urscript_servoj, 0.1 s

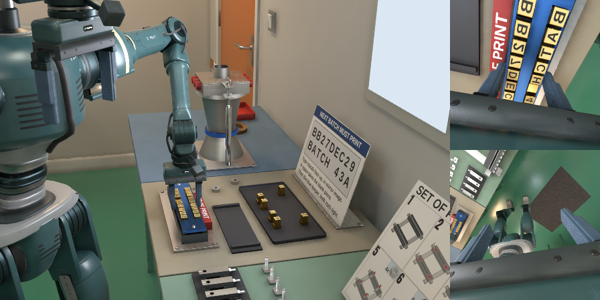R joints 151 41 -119 102 -45 97 -128, 370 -192 520, 0 0 -100, 0 -100 0, 110. L joints 40 95 -98 131 -134 47 4, 183 380 46, 1 0 -100, -76 -65 -1, 59. Torso joints 491. Base. Camera 887 -752 749, -42 82 -38, 89 46 0
servoj([2.6369, 0.7094, -2.0739, 1.7816, -0.7807, 1.6921, -2.2275]) # right
rq_move(0) # right
servoj([0.6954, 1.6533, -1.7067, 2.2795, -2.3361, 0.8145, 0.0739]) # left
rq_move(118) # left
set_torso([0.491])
set_base([0.000, 0.000, 0.0000])

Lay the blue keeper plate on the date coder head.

servoj([2.6379, 0.7081, -2.0732, 1.7819, -0.7796, 1.6922, -2.2260]) # right
servoj([0.6886, 1.6587, -1.7171, 2.2774, -2.3531, 0.8016, 0.1049]) # left
rq_move(141) # left
set_base([0.000, 0.000, 0.0003])
